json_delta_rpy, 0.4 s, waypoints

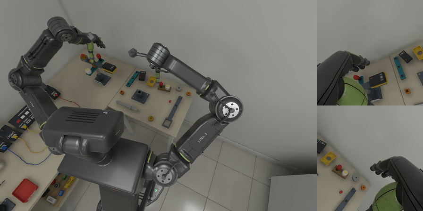R 458 -95 479, 0 0 -100, 100 0 0, 96, tips 15 -12 123, 21 106 124, 4 106 125, -13 107 122, -28 104 102. L 483 247 497, 0 0 -100, -100 0 0, 96, tips 15 12 123, 21 -106 124, 4 -106 125, -13 -107 122, -28 -104 102. Base. Camera -11 -209 1017, 46 13 -88, 25 -97 -1

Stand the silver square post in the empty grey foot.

{"right": {"position": {"x": 0.5, "y": -0.6, "z": -0.1}, "rotation": {"roll": 0.1, "pitch": -0.1, "yaw": 0.0}}, "left": {"position": {"x": 0.5, "y": -0.4, "z": 0.0}, "rotation": {"roll": 0.1, "pitch": -0.1, "yaw": 0.0}}, "base": {"forward": 71.2, "left": 11.9, "turn_left": -0.9}}
